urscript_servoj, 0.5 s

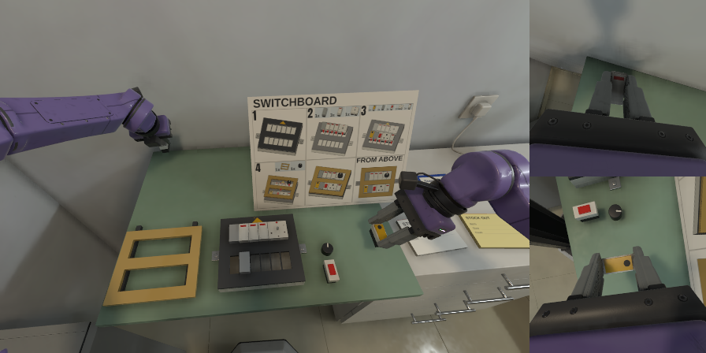R joints 140 102 47 132 81 100 -86, 352 -271 96, 1 50 -87, 100 0 0, 44. L joints 126 28 32 80 93 45 39, 701 278 89, 54 8 -84, 14 -99 0, 22. Torso joints 741. Base. Camera 128 -4 554, 65 -4 -76, -6 -100 0
servoj([2.4463, 1.7773, 0.8214, 2.3107, 1.4154, 1.7533, -1.4992]) # right
rq_move(136) # right
servoj([2.2038, 0.4925, 0.5527, 1.3889, 1.6241, 0.7823, 0.6768]) # left
rq_move(197) # left
set_torso([0.741])
set_base([0.000, 0.000, 0.0000])

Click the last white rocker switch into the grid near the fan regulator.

servoj([2.4466, 1.7789, 0.8231, 2.3117, 1.4144, 1.7552, -1.4994]) # right
rq_move(163) # right
servoj([2.4508, 0.4327, 0.5197, 1.8040, 1.4728, 0.7991, 1.0560]) # left
rq_move(254) # left
set_base([0.000, 0.000, -0.0005])
